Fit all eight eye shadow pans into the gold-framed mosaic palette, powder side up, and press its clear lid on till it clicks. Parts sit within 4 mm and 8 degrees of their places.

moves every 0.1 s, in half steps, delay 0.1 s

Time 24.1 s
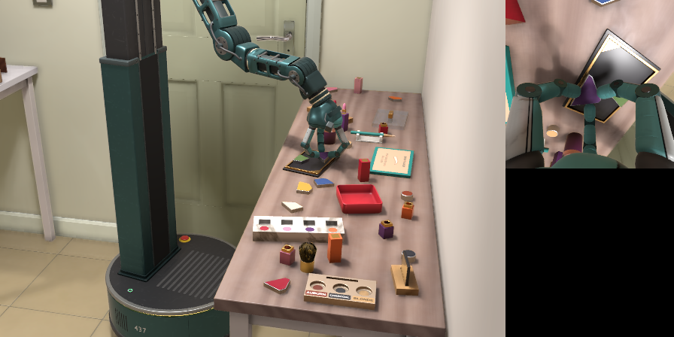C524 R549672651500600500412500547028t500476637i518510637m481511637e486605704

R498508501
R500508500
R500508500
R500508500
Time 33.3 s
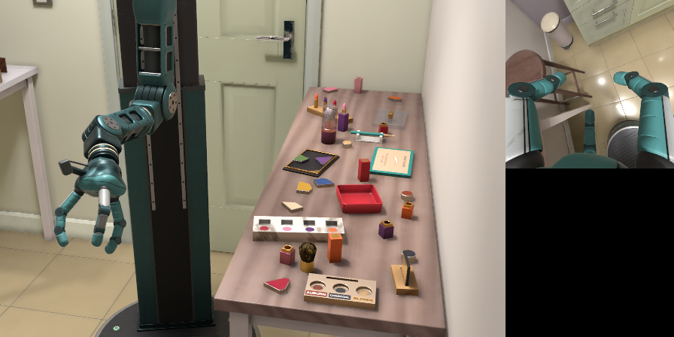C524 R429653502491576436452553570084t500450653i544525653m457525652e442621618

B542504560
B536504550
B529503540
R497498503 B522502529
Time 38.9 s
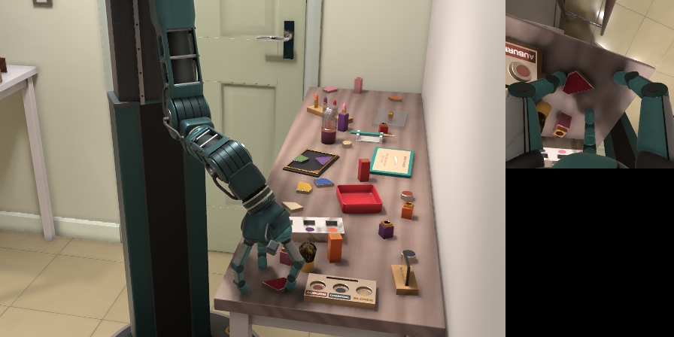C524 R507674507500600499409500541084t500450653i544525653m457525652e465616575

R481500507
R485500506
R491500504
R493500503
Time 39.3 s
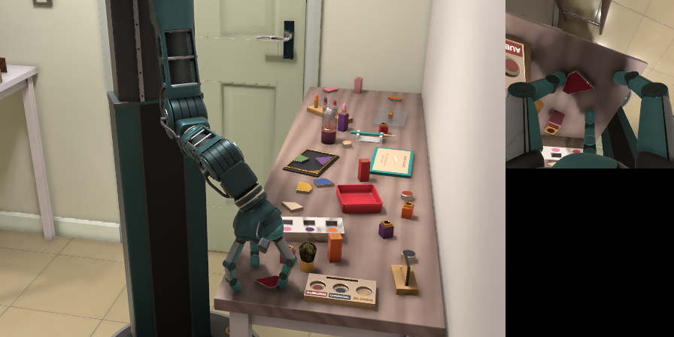C524 R503674508500600499409501541084t500450653i544525653m457525652e463617578

hold
hold
hold
R500494500t500506500i495497500m505497500
R500486500t500511493i490494493m510494493
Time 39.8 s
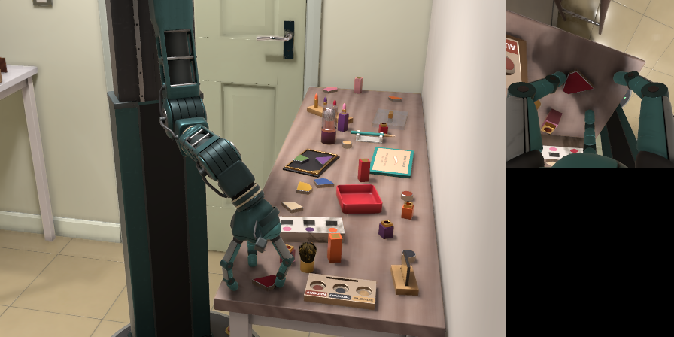C524 R502674509500600500409500541084t500450653i544525653m457525652e463617578

R502480499500498500500t500512490i490494490m510494491
R504476499t500511487i490494486m510494487
R509470496500494500500t500512490i490494490m510494490
R514470492503490501500t500508497i499500500m501500500
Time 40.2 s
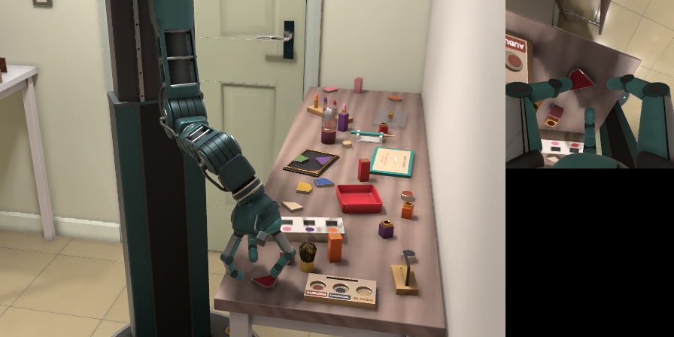C524 R503670509500600499408501540057t500463643i532518643m468518643e463617578

R519480488502488499500t500500502i498499501m502499501
R523494487500490500500t500494503i498499498m502499498
R518510491500492500500t500501496i498499495m502499495
R511518496500492500500t500503495i499499496
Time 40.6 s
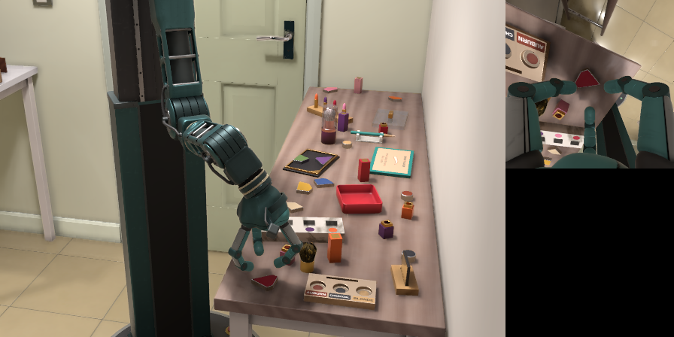C524 R506666507500600500406500533047t500467641i527516640m473516640e465616573

R504522499500494500500t500504497i498499499m502499499
R502518499500496500500t500501499
R499512498t500501500
R499508498t500502500
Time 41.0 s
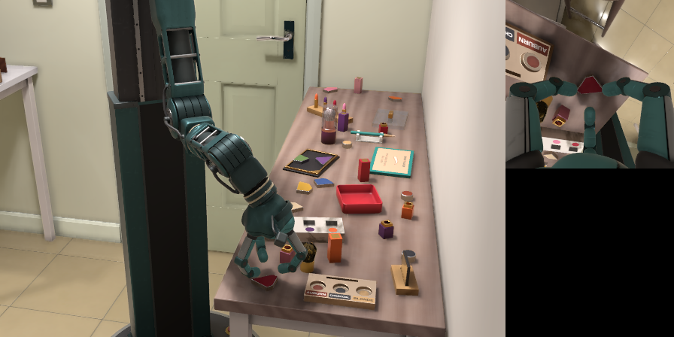C524 R508670506500600500404500528042t500471637i525514637m475514637e466615572

R500504500
hold
hold
hold
R498514501
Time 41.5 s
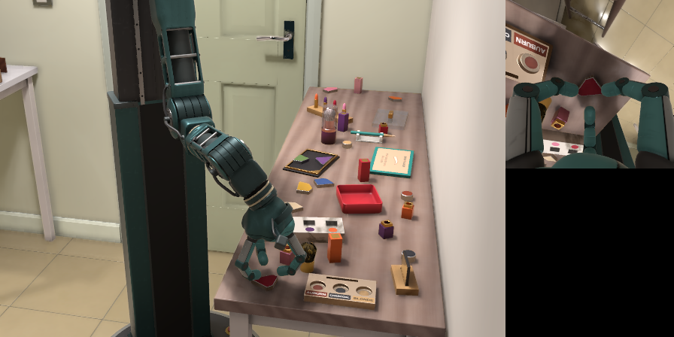C524 R508671506500600500404500528039t500473637i524514637m476514637e466615572

R498528501
R500528500
R500518500
R500510500
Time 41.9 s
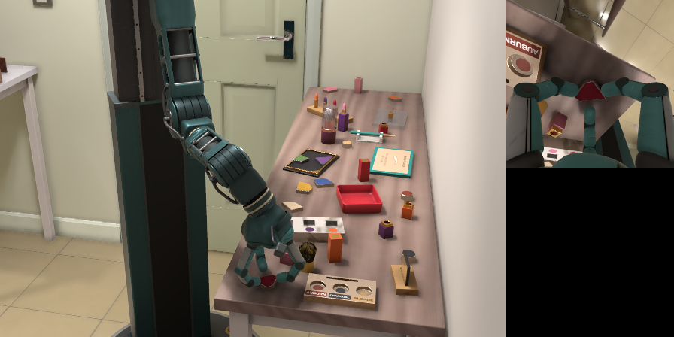C524 R508675506500600500404500528039t500473637i524514637m476514637e466615572

R500506500
hold
hold
R500500500
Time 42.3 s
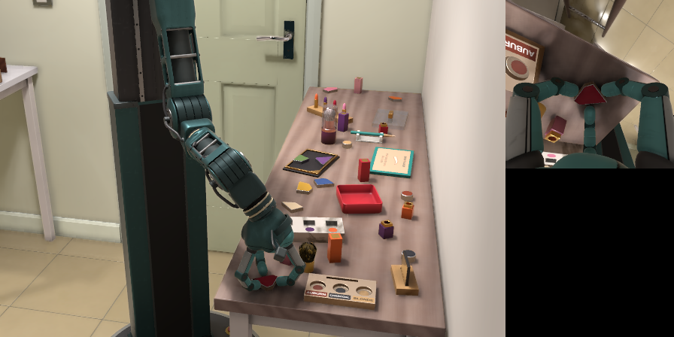C524 R508677506500600500404500528039t500473637i524514637m476514637e466615572

hold
Rt500502500i497498500m503498500
Rt500504500i495497500m505497500
Rt500504500
Rt500504500i495497500m505497500
Rt500503500i495497500m505497500
Rt500503500i495497500m505497500
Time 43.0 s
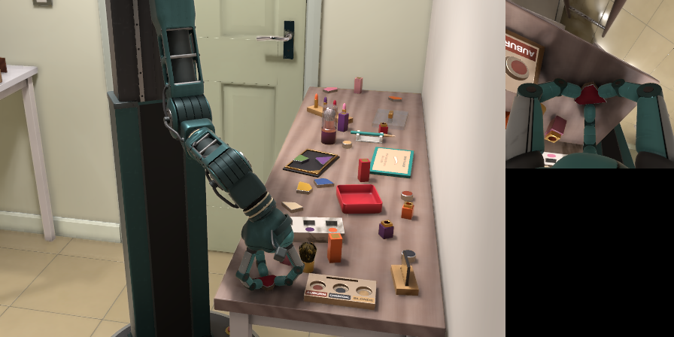C524 R508677506500600500404500528029t500477637i519511637m481511637e466615572

Rt500500499i498499498m502499498
Rt500502498i495497496m505497496
R500500500t500502497
R501486502497498499500
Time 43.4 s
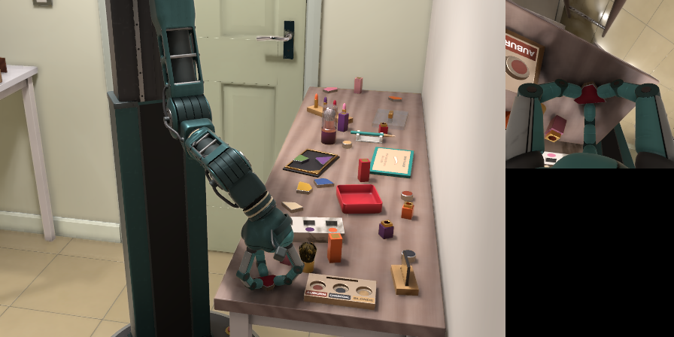C524 R508677506500600500404500528027t500477637i519511637m481511637e466615572

R504468505494494496500
R508452514484484491500
R515444526476474488500
R526440544468466485500
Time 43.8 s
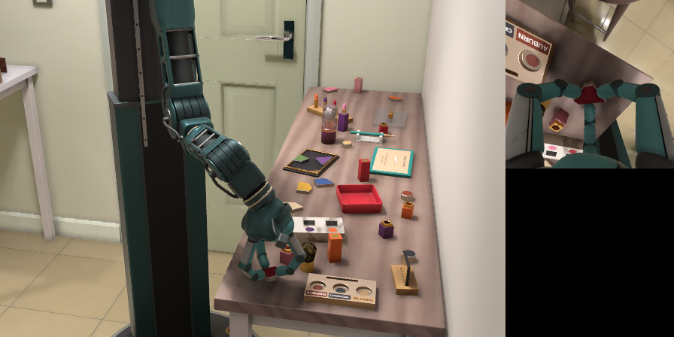C524 R509671507503600494403505523027t500477636i518511637m482511637e465616576

R536438559465460482500
R543442576463454482500
R547448587464450484500
R550458594468450485500
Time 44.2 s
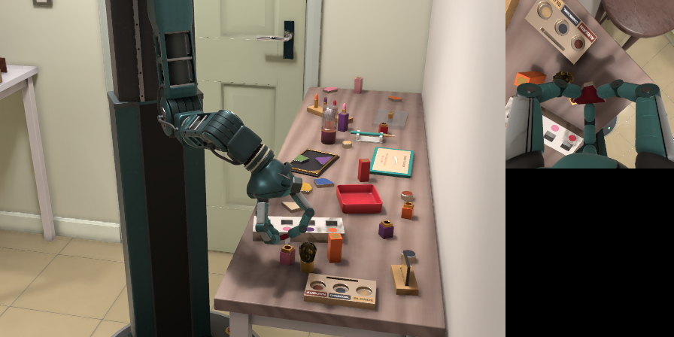C524 R516657518520594472402518491027t500477636i518511637m482511637e459620591

R549466597473450485500
R547472598475450486500
R544476601479452489500
R541480604482452492500
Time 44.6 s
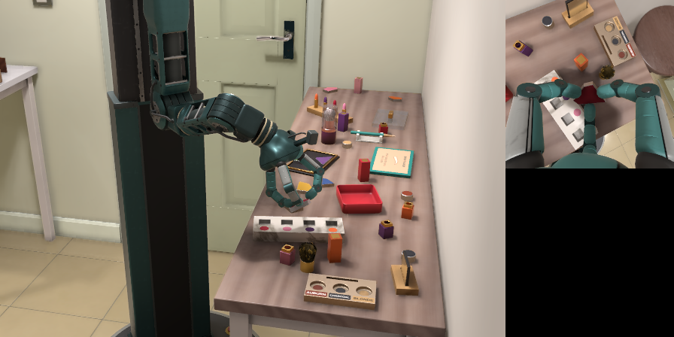C524 R527649539542583464415521452027t500477636i518511637m482511637e452621604

R537484606484450493500
R535488606490450495500
R532490608491452499500
R527494608492452501500
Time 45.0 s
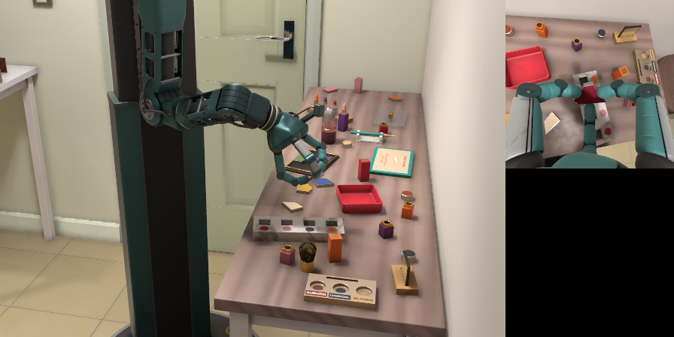C524 R536645562557577472439517422027t500477636i518511637m482511637e446620609

R525498608493450503500
R522502610494450507500
R520504612495450509500
R516506612494452511500t500502499m505496496
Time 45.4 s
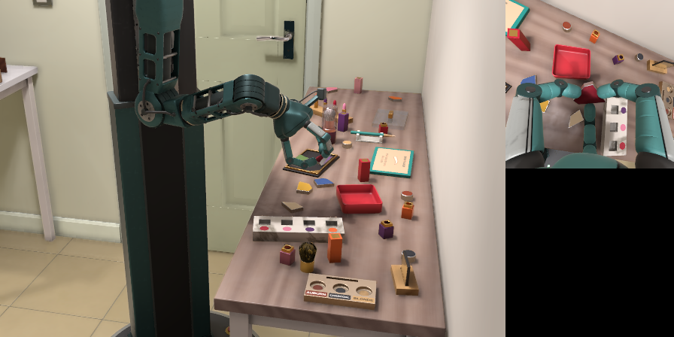C524 R542644586563577489471510405027t500477636i518511637m482511637e445620606

R511510611493452516500
R509516610491450521500
R506520609490450523500
R503526611488450529500
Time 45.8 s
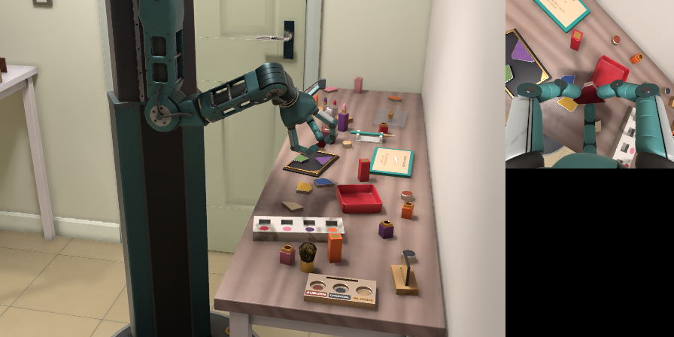C524 R544646611556583505506502400027t500477636i518510637m482511637e452621601

R500534610486450531500
R497544602483452534500
R496552594480452536500i497497498m504496497
R495556575479456534500i497497498m504496497
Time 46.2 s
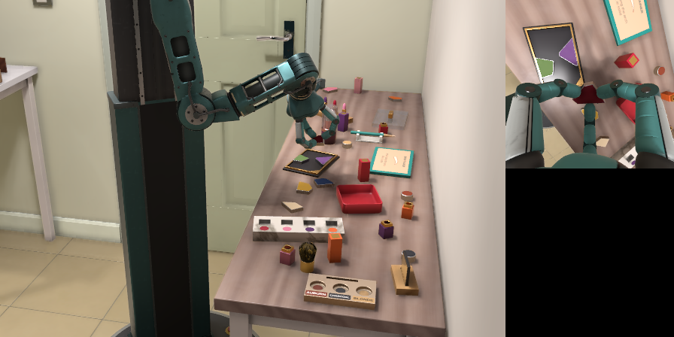C524 R543655637529595511546496411027t500476637i518510636m482511637e475618605

R497556557483464533500i497497498m504496497
R499552535485472527500i497497498m504496497
R498544518488478520500i497497498m504496497
R498532507492486514500i497497498m504496497
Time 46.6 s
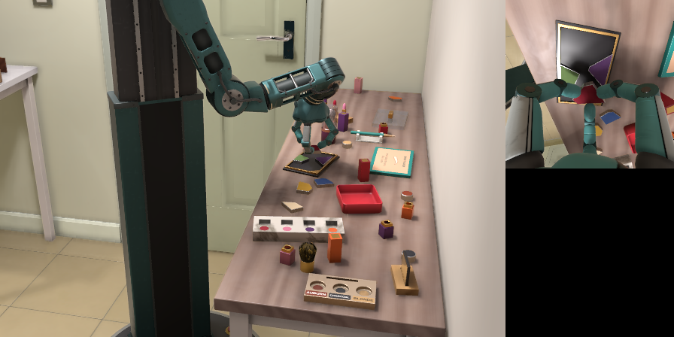C524 R542666647507600503566498425027t500476637i518510636m482511637e487614612

R499522503497492508500i498497498m504496497
Ri498498499m503496498
Ri498498499m503497498
R500500500500500500500i499498499m503497498
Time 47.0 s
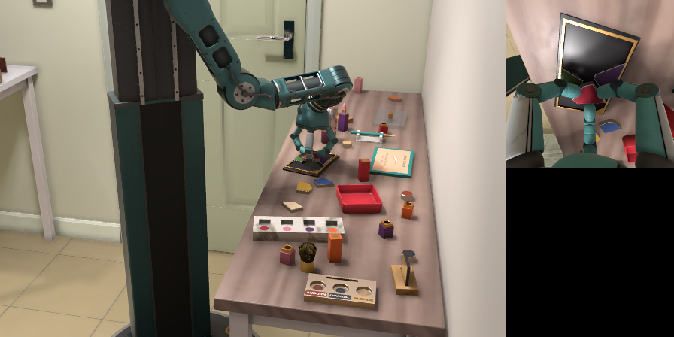C524 R542671648500600500572500430027t500476637i518510636m482511637e492611614

Ri499498499m503497498
Ri499497499m503497498
Ri499497499m503497498
R502502499500494500500i499497499m503497498
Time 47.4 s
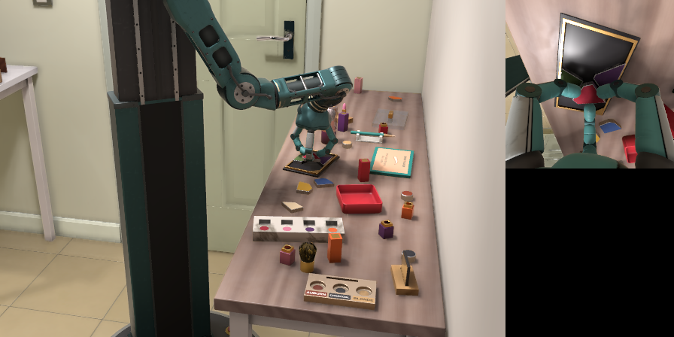C524 R542671648500600500572500430027t500476636i518510637m482511637e492611614

R502506499500490500500i499497499m503497498
R502506499i499497498m503497498
R502506499500498500500i499497498m503497498
R499508498i499497499m503497498
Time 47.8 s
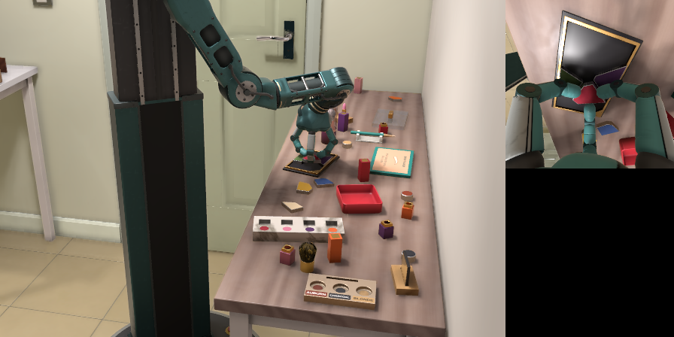C524 R542673648500600500575500433027t500476636i518510636m482511637e493610615

R499506498i499497499m503497498
R500504500i499497499m503497498
Ri499497499m503497498
R500502500i499497499m503497498
Ri499497499m503497498
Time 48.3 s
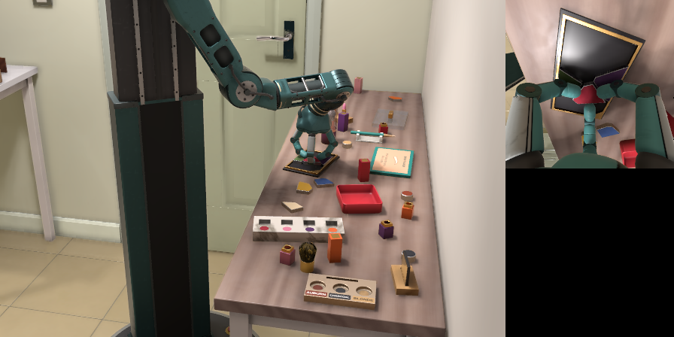C524 R542674648500600500575500434027t500476636i518510636m482511637e493610615

Ri499497499m503497498
Ri499497499m503497498
Rt500502499i499498499m502498498
Rt500501500i500499500m501499500
Rt500499500i501500500m499500500
Rt500498500i501501500m499501500
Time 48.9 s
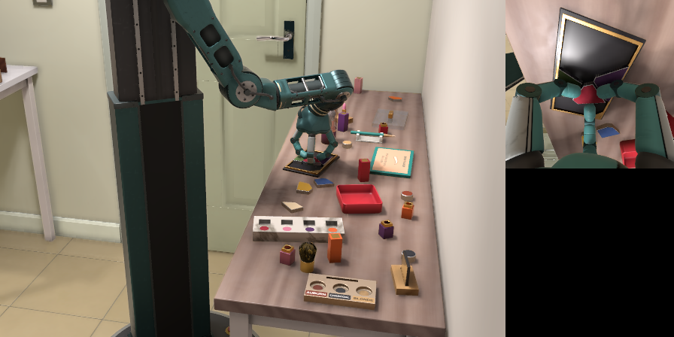C524 R542674648500600500575500434027t500476637i518510636m482511637e493610615

Rt500497500i502501500m498501500
Rt500498500i504502500m496502500
hold
hold
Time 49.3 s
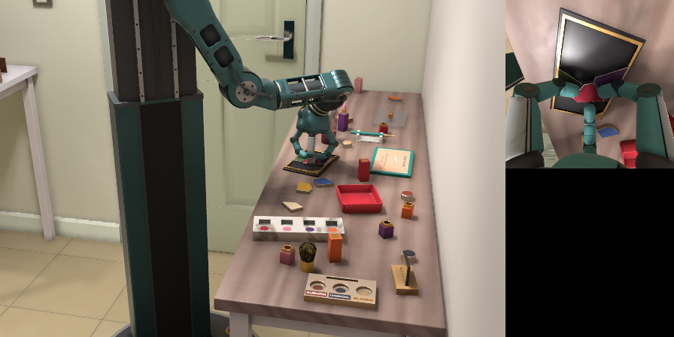C524 R542674648500600500575500434032t500474637i520511636m480512637e493610615

Rt500501500
hold
hold
R499486498501500497500t500496500i503502500m497502500
R500474496502502495500t500496500
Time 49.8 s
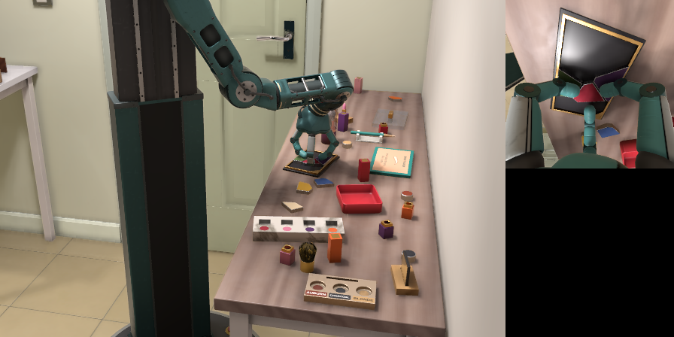C524 R542674648500600500575500434035t500474637i522513636m478513637e493610615

R498470490508506486500
R496472484513510478500
R496472478517516472500
R496470469519520467500
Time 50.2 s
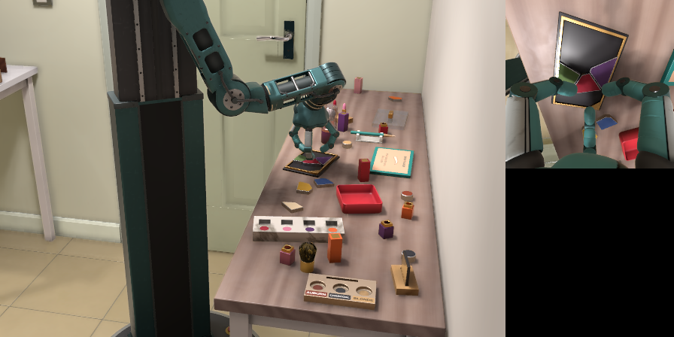C524 R542667645516598508569495428042t500471637i525514637m475515637e482616609

R495468461520520464500
R494470453520522464500
R494472440520528464500
R490474426521532466500
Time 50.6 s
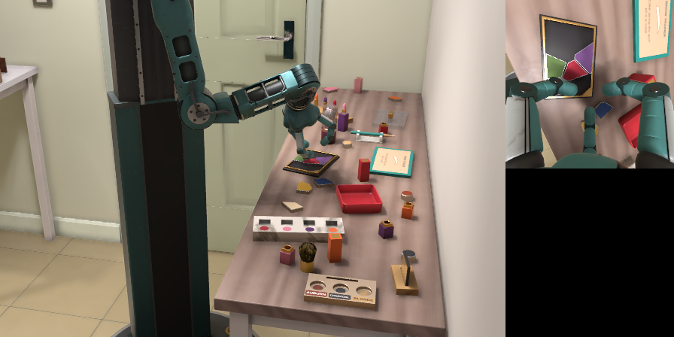C524 R542661637540590517556491418042t500471637i525514637m475515637e468620603

R485476412516538470500
R480480400513542478500
R474488396509544490500
R472496397508546503500
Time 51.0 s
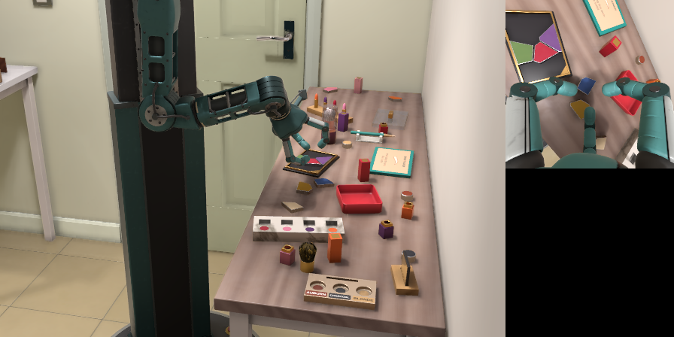C524 R539655617561579512528493404042t500471637i525514637m475515637e446620602

R469506400505546517500
R468514407503542529500
R470522424504536537500
R476528439505532541500
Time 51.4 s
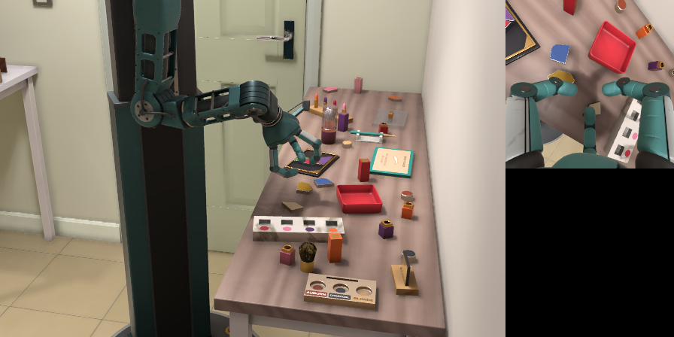C524 R532657596551586498497499400042t500471637i525514637m475515637e442620606

R479532452506526543500
R484532463507522540500
R490532474508520538500
R495532483508516536500
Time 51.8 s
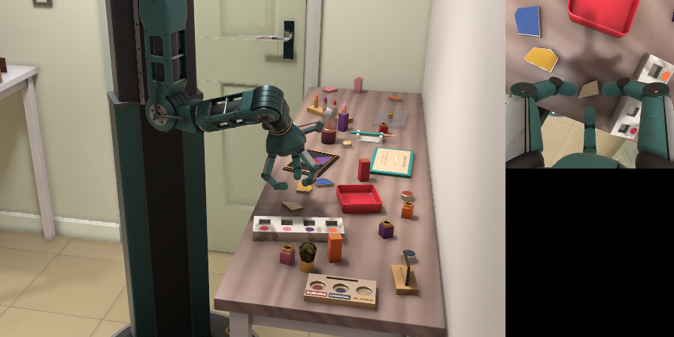C524 R527664587522597496479501402042t500471637i525514637m475515637e452621602

R498526490506512528500
R499520496504510522500
R499516498503506514500
R499514498501504508500
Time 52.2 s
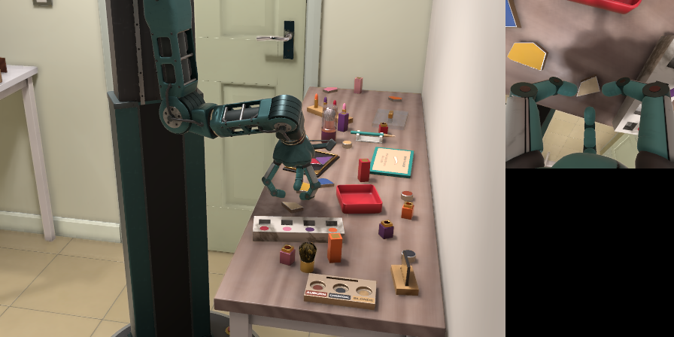C524 R526669585502600499470500405042t500471637i525514637m475515637e460621598

hold
R500502500500500500500
hold
hold
R500514500
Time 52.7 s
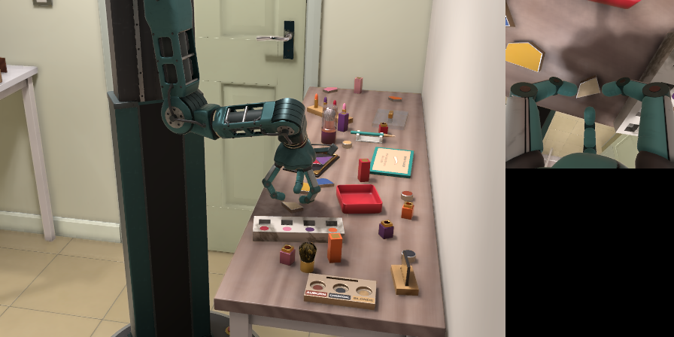C524 R525671585500600500469500405042t500471637i525514637m475515637e461620597

R502528499
R500528500
R500518500
R500512500
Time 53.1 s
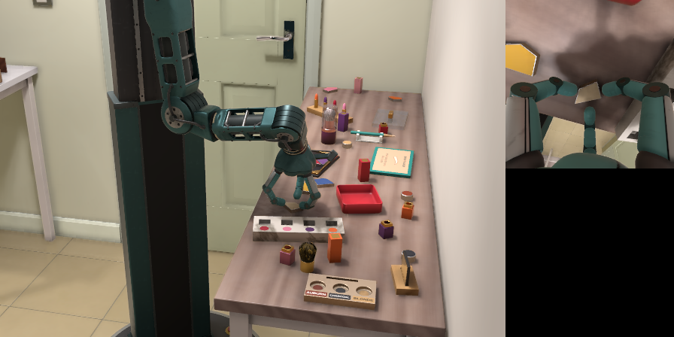C524 R526675585500600500469500405042t500471637i525514637m475515637e461620597

hold
R500502500
hold
hold
Rt500507500i496497500m505497500
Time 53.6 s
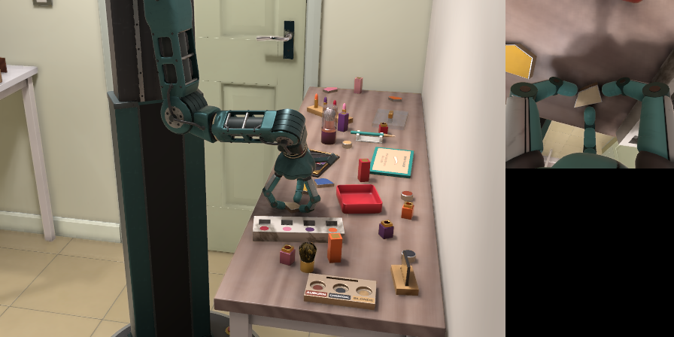C524 R526677585500600500469500405042t500471637i525514637m475515637e461621598

hold
Ri496497500
Rt500503500i496497500m505497500
Rt500499500i496497500m502499500
Rt500499499i497499498m503498498
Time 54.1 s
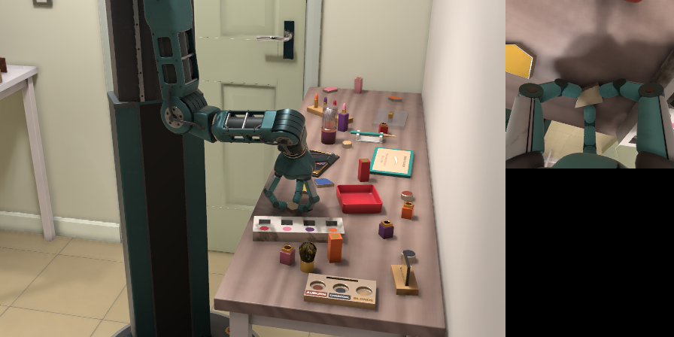C524 R526677585500600500469500405031t500477637i521512637m479512637e461620598

Rt500501498i495497496m505497496
Ri497498497
R501494502t500504498i496498498
R501480502500496496500m504497498
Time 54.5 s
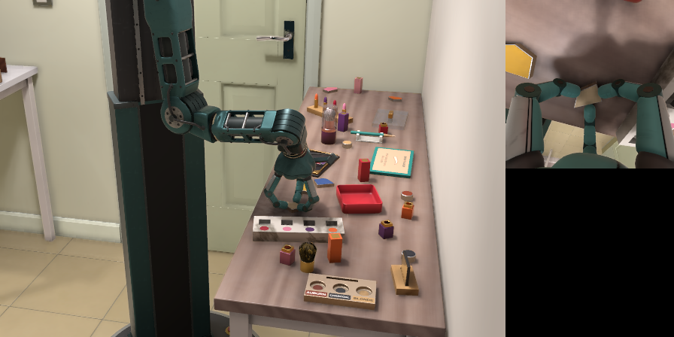C524 R526677585500600500469500405030t500475636i520511636m480511636e461621598

R501472504497488488500m504497498
R502470506494476479500m504497498
R502468510490466469500
R504464516488458464500
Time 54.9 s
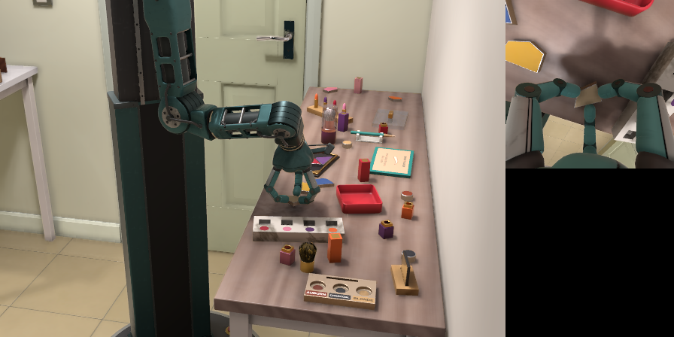C524 R526672585509600498478500402030t500475637i520511636m480511636e458621599

R508464520485452461500
R512466525482450460500i497497498m504496498
R514466531478448461500i497497498m504496498
R517466538474444461500i497497498m504496498
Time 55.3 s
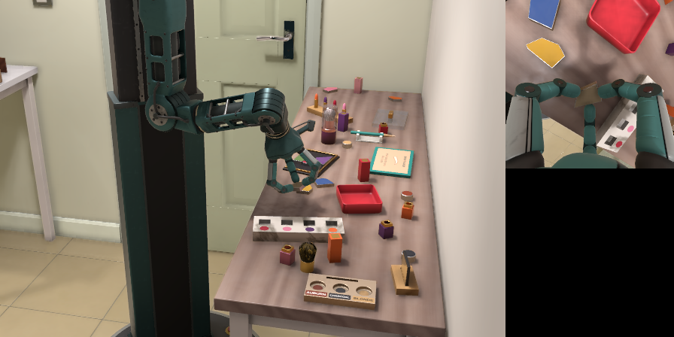C524 R529663590542591495515488402030t500475637i520511636m480511637e448621604

R522468545471440460500i497497498m504496497
R523472553469438460500i497497498m503496497
R524476561466436464500i497496498m503496497
R526478565462436468500i498496498m503496497
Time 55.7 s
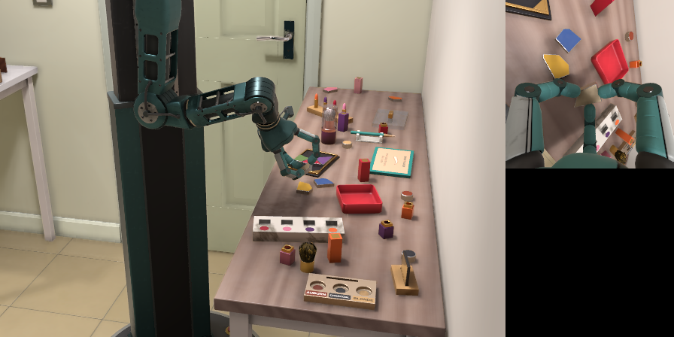C524 R534657599565576500544462419030t500475637i520511636m480511637e443620605

R526482565460436470500i498496499m503496498
R523486568460438475500i498496499m503496498
R521490571460442479500i498496499m503495498
R520494572457442483500i498496498m503495498
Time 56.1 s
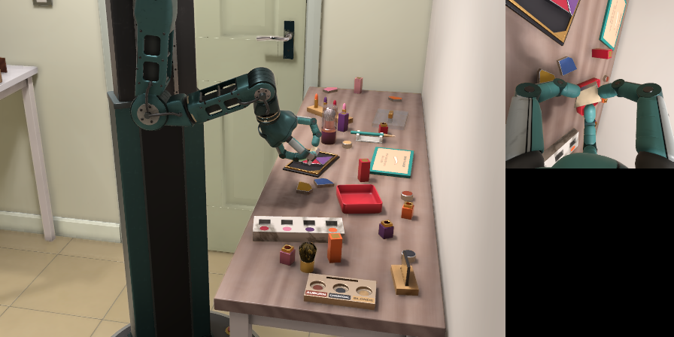C524 R540652614577562514562432461030t500475637i519511637m480511637e442620601

R518498573456442485500i498496498m503495498
R514500574455442490500i498496498m503495498
R512502575454442492500i498496498m503495498
R510506575453442495500i498496498m503495497
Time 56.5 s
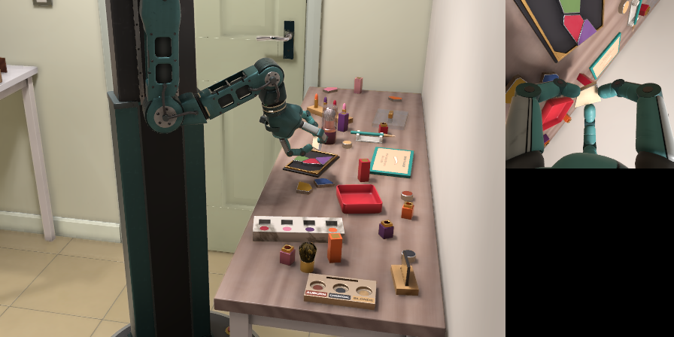C524 R543651630575561527559421514030t500475637i519511637m480511637e450621599

R507510577452442499500i498496498m503495497
R504514576449440503500i498496498m503495497
R502518572447438508500i498496498m503495497
R501522568449438513500i498496498m503495497
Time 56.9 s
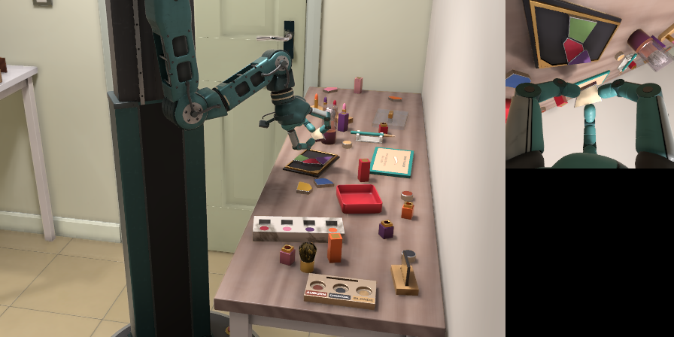C524 R545654647562571534540435564030t500475637i519511637m480511637e462620606

R500524560452442519500i498496498m503495497
R499526552455448522500i498496498m503495497
R498528544460452524500i498496498m503495498
R497530536465456525500i498496498m503495498
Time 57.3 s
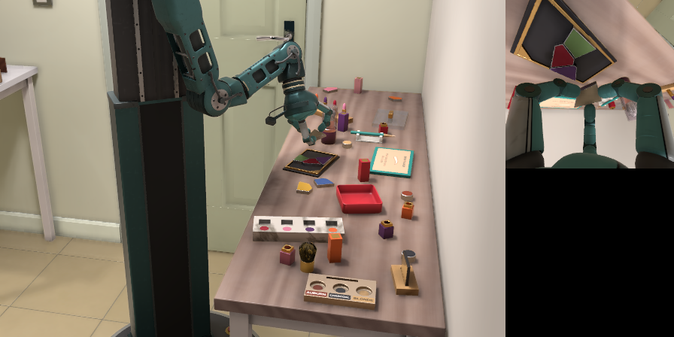C524 R544660660538589526511467594030t500475637i519511637m480511637e476616619

R498530529467460526500i498496498m503495498
R498530522472464526500i498496498m503495497
R499526513477470524500i498496498m503495497
R498522507482476520500i498496498m503495497
